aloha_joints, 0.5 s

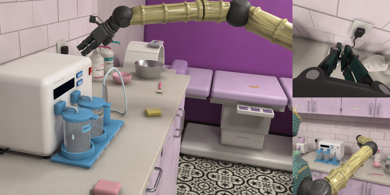R joints 112 27 58 58 86 42 -136, 1147 -284 204, 76 -6 -65, -8 -100 -1, 10. Torso joints 563. Camera 576 1002 493, 20 -92 -34, -97 -23 5
[1.955, 0.473, 1.017, 1.005, 1.502, 0.740, -2.370, 0.09, 0.563]

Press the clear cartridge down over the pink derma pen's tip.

[1.849, 0.337, 1.088, 0.701, 1.605, 0.740, -2.564, 0.00, 0.563]
